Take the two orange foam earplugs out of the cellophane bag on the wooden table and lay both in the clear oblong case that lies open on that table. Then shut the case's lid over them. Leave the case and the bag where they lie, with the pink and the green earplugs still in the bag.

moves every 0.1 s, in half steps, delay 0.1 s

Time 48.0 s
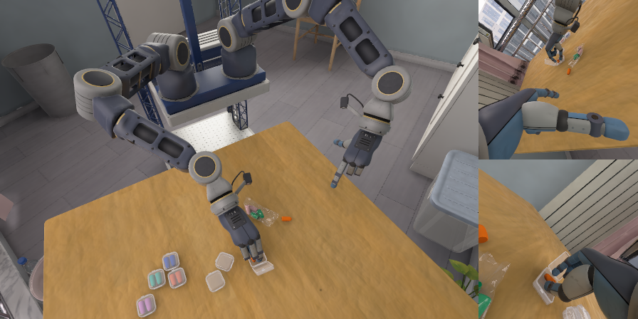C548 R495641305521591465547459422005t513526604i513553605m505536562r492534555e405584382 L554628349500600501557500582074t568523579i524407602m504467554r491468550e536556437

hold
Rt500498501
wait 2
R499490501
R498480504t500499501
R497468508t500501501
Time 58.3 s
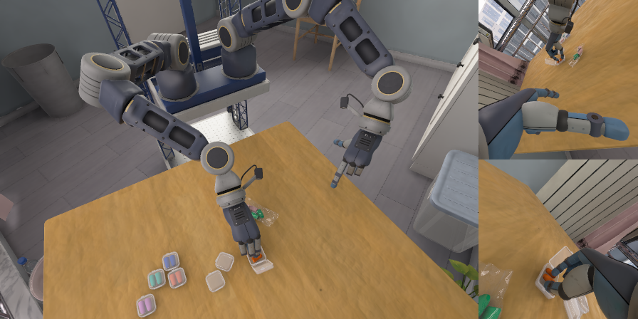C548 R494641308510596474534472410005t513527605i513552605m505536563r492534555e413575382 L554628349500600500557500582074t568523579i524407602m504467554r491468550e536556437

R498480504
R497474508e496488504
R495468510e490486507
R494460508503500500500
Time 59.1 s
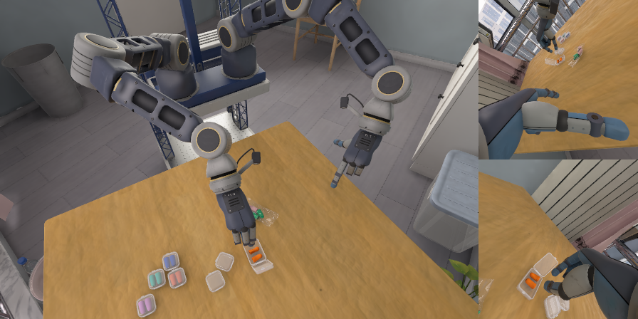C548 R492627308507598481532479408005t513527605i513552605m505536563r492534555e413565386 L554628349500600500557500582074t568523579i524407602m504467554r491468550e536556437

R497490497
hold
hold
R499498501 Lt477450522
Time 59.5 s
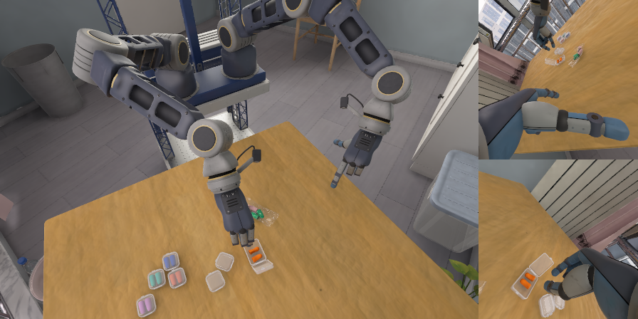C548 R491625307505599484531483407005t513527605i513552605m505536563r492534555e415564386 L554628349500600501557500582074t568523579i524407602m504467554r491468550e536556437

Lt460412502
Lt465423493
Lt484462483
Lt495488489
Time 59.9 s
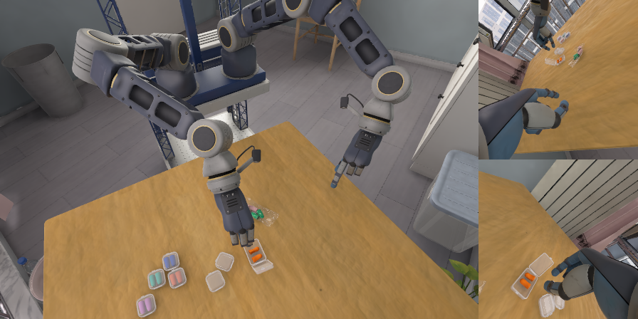C548 R491625307505599484531483407005t513527605i513552605m505536563r492534555e415564386 L554628349500600501557500582000t530443588i524407602m504467554r491468550e536556437

Lt498495494
Lt499495496
Lt499497497
hold
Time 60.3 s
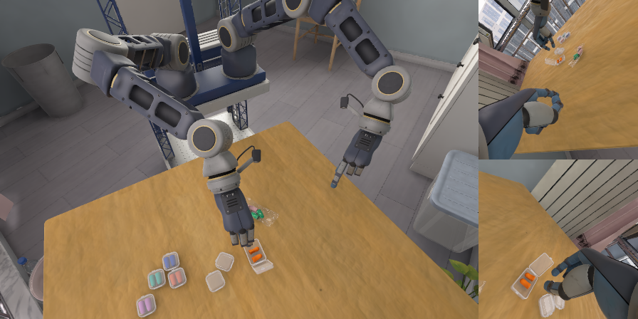C548 R491625307505599484531483407005t513527605i513552605m505536563r492534555e415564386 L554628349500600500557500582000t528435580i524407602m504467554r491468550e536556437

Rt503501500i499503500m500500501
Rt522509498i499521501m499501512r500499506
Rt538525487i500546493m497525538r499507528
Rt537539474i507557481m496569535r496542544
Rt517546465m498584510r494579525
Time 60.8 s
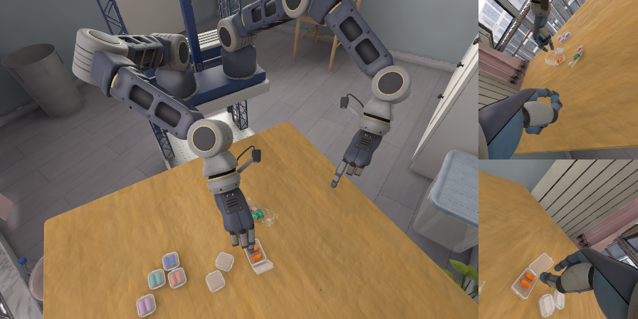C548 R491625307505599484531483407009t536536602i512575606m504539581r491533566e415564386 L554628349500600500557500582000t527434579i524407602m504467554r491468550e536556437

Rt497537469i508523483m501562487r495578496
Rt491522482
Rt494507495i503503496m501506495
Rt497498505i502494505m501484509r500496503
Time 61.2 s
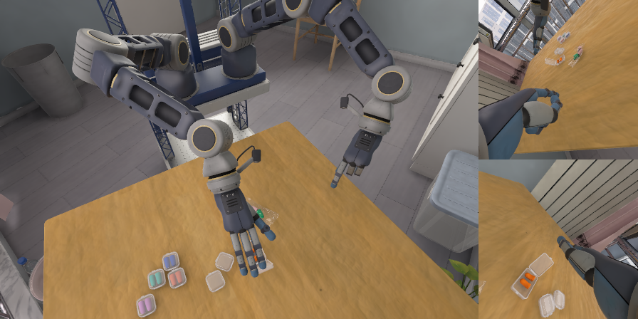C548 R491625307505599484531483407024t552584564i521618584m503623591r486617587e415564386 L554628349500600501557500582000t527434579i524407602m504467554r491468550e536556437

Rt493490512i502484513m501436512r502455518
Rt486486514i502480515m501414480r505419497
Rt479485510m501436451r506425461
Rt485489506r502460451
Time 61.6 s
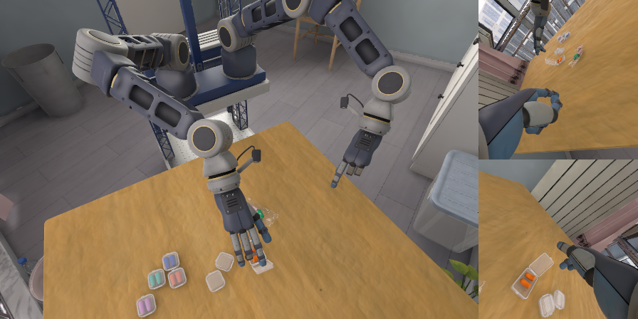C548 R491625307505599484531483407000t543576575i524604596m504559600r490571601e415564386 L554628349500600501557500582000t527434579i524407602m504467554r491468550e536556437

Rt492495501i500493503m500497479r501492470
Rt497498500m500500495
Rt500499499m500500498r500501495
R499492493504494502500 L487498495
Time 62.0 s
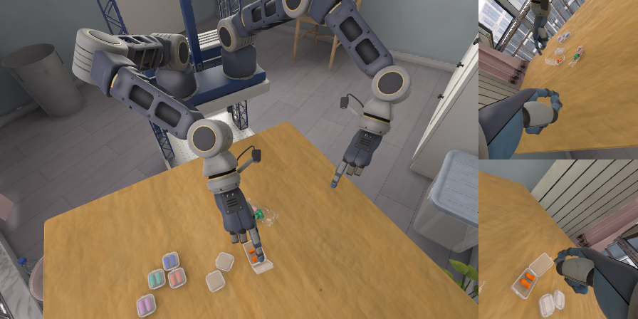C548 R491625307505599484531483407000t528567580i524594601m505534555r492531553e415564386 L554628349500600500557500582000t527434579i524407602m504467554r491468550e536556437

R498484477510486505500t500499500 L465500483497500500500
R498480469513480505500 L445502470497502500500
R497484470513478505500 L429504462
R498500474510482505500 L422506457500502500500
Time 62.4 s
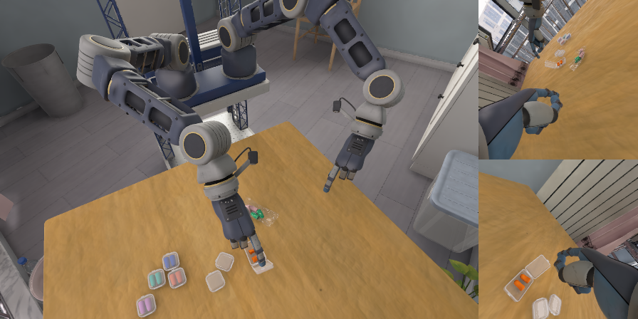C548 R491623303504599491540490409000t527566579i524592602m505534554r492532549e416567384 L547629345500600499558501582000t527434579i524407602m504467554r491468550e533556435

R501522480 L422506457499502501500
R502536485 L422506457499502501500
R502540487 L421504459499502501500
R502532493 L422504457
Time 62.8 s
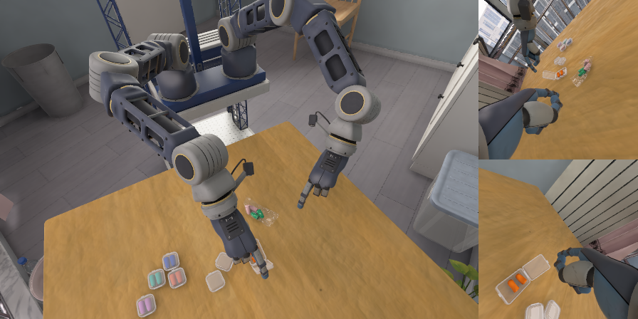C548 R491627298503600496547495412000t527566579i524592602m505534554r492532549e419574382 L530631336499600499559501581000t527434579i524407602m504467554r491468550e525558429

L422504457499502501500
R500500500 L424506459499504501500
L428508461
L445520467497504500500
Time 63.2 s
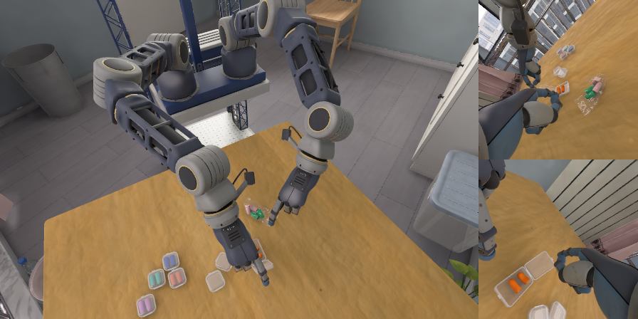C548 R491631297502600495547495412000t527566579i524592602m505534554r492532549e420577381 L515632327499600499560502580000t527434579i524407602m504467554r491468550e516563422

L464532476497504500500
L482530487499504501500
L492514494499502501500
hold
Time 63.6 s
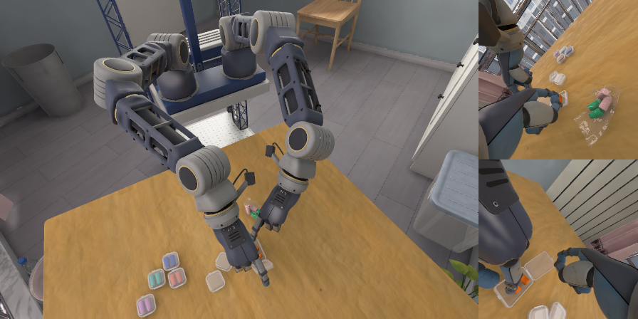C548 R491631297502600495547495412000t527566579i524592602m505534554r492532549e420577381 L505638320498600498562503578000t527434579i524407602m504467554r491468550e512571417

hold
hold
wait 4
R498504507 L500508503
R497510511 L500520503
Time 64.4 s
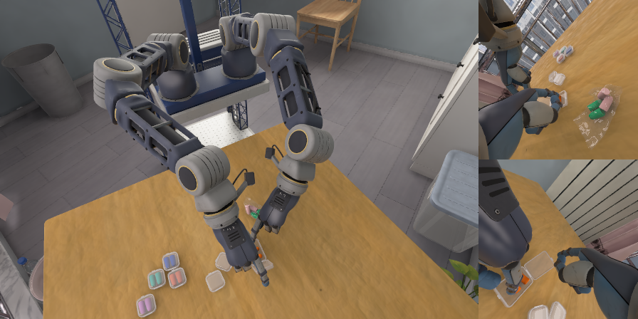C548 R491631297502600495547495412000t527566579i524592602m505534554r492532549e420577381 L505638320498600497562504578000t527434579i524407602m504467554r491468550e512571417

R497512511 L499524501
R497512511 L499520501
R495512510 L499516501
R495510513 L500514503
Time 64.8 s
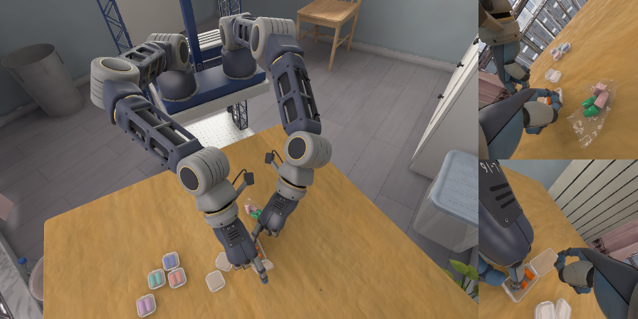C548 R490634299502600495547495412000t527566579i524592602m505534554r492532549e418577381 L504643320498600497562504578000t527434579i524407602m504467554r491468550e512573416

R494500517 L500508503
R491488522
R491484525
R489484526
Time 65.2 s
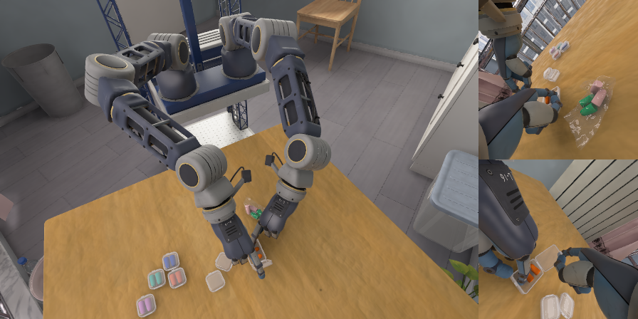C548 R489635302503600495547495412000t527566579i524593602m505534554r492532549e415575382 L504645320497600497562504578000t527434579i525406602m504467554r491468550e513574416

R489484526
R490486528
R489490529e478486509 Li499502500
R489494529
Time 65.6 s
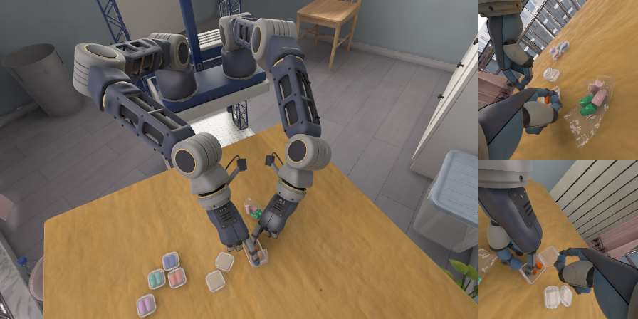C548 R487632308503600495547495412000t527566579i524592602m505534554r492532549e411569384 L504645320497600496562505578000t527434579i525406602m504467554r491468550e513574416

R488500528 Li499503501
R489502526 L500502503
R494500517 L500492506
L501480510
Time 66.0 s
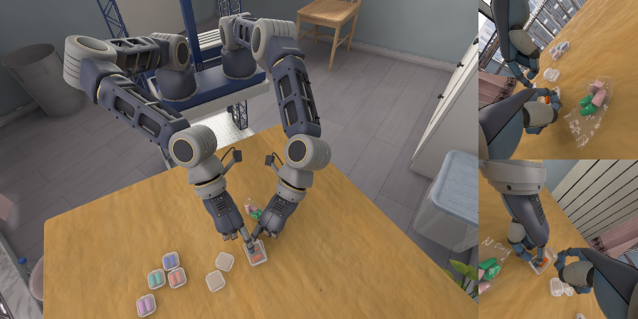C548 R484632314502600495547495412000t527566579i524592602m505534554r492532549e407566387 L504645320497600496562505578000t527434579i524406601m504467554r491468550e513574416

R500498503 L505474517i500503501
R498498504 L510472529i500499500
R498502507 L521474546e515444527
R495504510 L530474559
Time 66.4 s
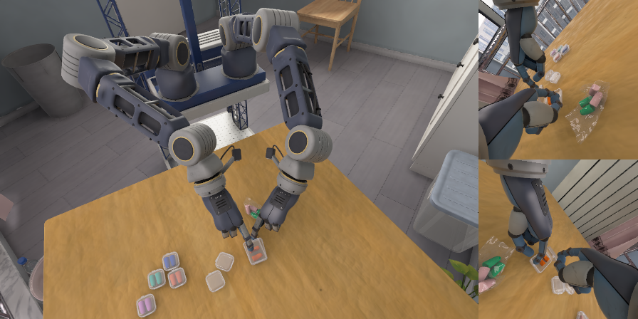C548 R484632314502600495547495412000t527566579i524592602m505534554r492532549e406566387 L505641322498600497562504578000t527434579i524410602m504467554r491468550e514568419

R494508514 L541472565
R494510517 L549470564
R495512515 L548468554
R495514515 L542466543
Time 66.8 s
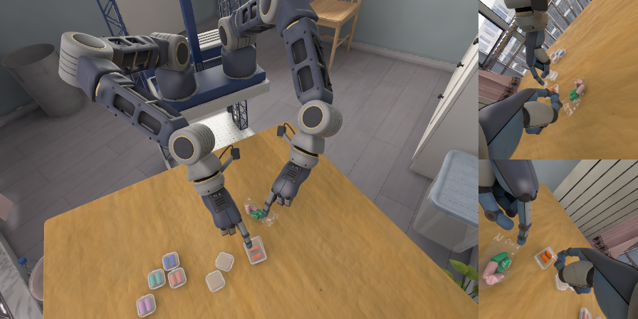C548 R483634317503600495547495412000t527566579i524592602m505534554r492532549e405565388 L514635336498600497562504578000t527434579i524408602m504467554r491468550e520554428

R498516515 L533472530
R504518516 L522478521
R504516510 L510488510
R501514507 L504496504
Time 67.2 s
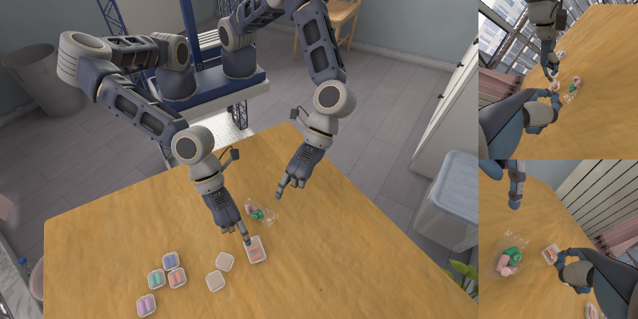C548 R483638320502600495547495412000t527566579i524592602m505534554r492532549e404565388 L521629343498600497562504578000t527434579i524408602m504467554r491468550e524549434

R500510503
R500506503e499512496
R499504501
R499502501
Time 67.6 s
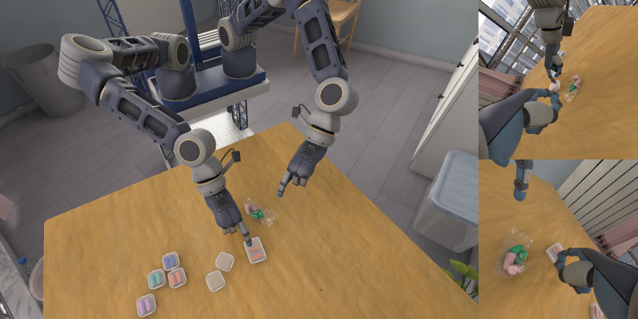C548 R483641321503600495547494412000t527566579i524593602m505534554r492532549e404567387 L522629343498600497562504578000t527434579i524408602m504467554r491468550e524549435

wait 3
Ri500499501
L499498501
hold
hold
Ri500498500 L499498501
hold
R499498501
R500486503
